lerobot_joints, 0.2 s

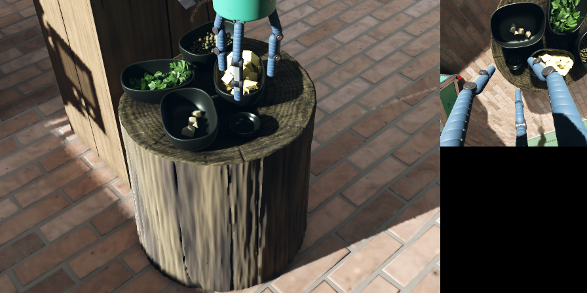R joints -37 85 -3 51 0 47 76, 791 583 134, 0 0 -100, 62 78 0, 86. Torso joints 93. Camera 24 551 718, 71 7 -70, 8 -100 -3
{"j1.pos": -37.5, "j2.pos": 84.6, "j3.pos": -2.7, "j4.pos": 50.7, "j5.pos": -0.1, "j6.pos": 47.5, "j7.pos": 76.0, "grip.pos": 67, "t1.pos": 93.2}

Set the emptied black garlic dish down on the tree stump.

{"done": true}
